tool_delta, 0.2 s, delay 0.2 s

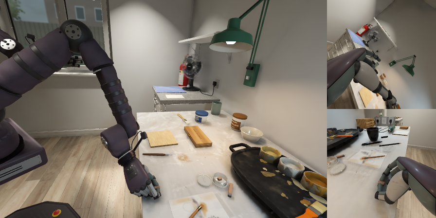R 3 460 401, 57 80 17, 29 0 -96, 0, tips 17 30 121, 17 52 122, 7 35 68, -9 34 60, -23 34 54. L -384 28 744, 96 -3 -28, -28 0 -96, 82, tips 15 25 137, 15 -109 141, 7 -35 80, -9 -32 70, -23 -31 63. Camera 458, 2 35 94, 100 -4 0

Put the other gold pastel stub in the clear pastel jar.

R515501487500500500500t500502499i501497499m500502499r500502498l500501498 L500500500500500500501t500500500i501500500m500500500r500500500l501500501
